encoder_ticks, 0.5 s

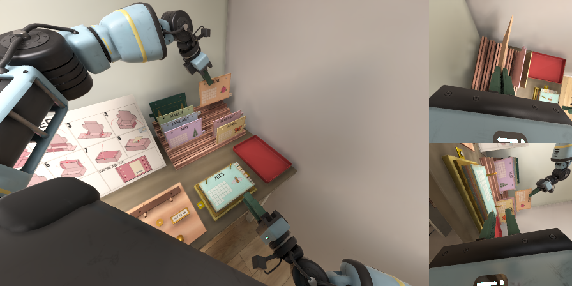R joints 81 43 -106 124 -65 -41 20, 403 -1 69, 60 80 -2, -2 4 100, 22. L joints 135 35 -103 59 -72 64 -12, 729 268 263, 42 -27 -87, -56 -83 -1, 3. Torso joints 375. Base. Head 22 47. Camera 200 29 516, 63 25 -73, 37 -93 0
2971,2537,840,3462,1312,1579,2273,22,3586,2446,879,2724,1231,2779,1909,3,375,0,0,2048,2297,2583

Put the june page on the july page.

2875,2472,879,3463,1131,1375,2254,22,3584,2521,945,2879,1384,2885,1955,0,374,0,0,2048,2296,2582
